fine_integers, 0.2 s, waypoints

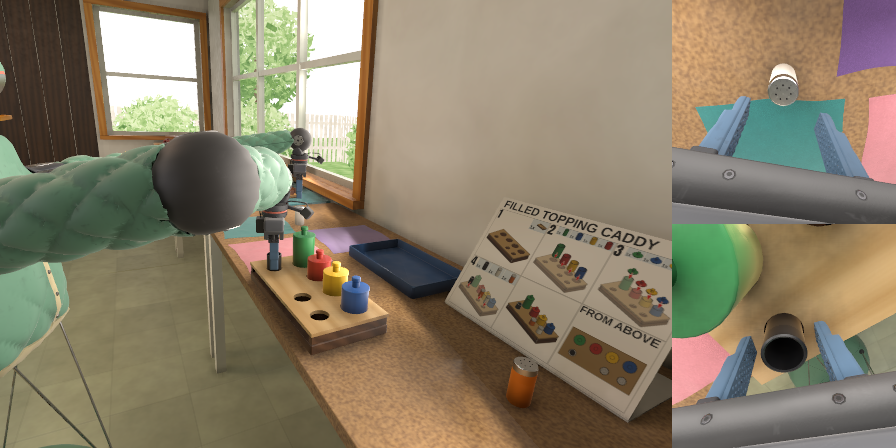R 655 144 854, 0 0 -100, 0 -100 0, 58. L 738 698 909, 0 0 -100, 0 -100 0, 65. Base. Camera 676 -787 1235, 14 95 -29, 99 -13 5
65480,14435,85404,31402,16,-26,5814,73800,69845,90886,31402,-32,-13,6451,0,0,0

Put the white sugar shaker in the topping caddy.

65502,14413,85631,31417,16,-14,5814,73788,69854,90888,31398,-32,-12,6451,0,0,0
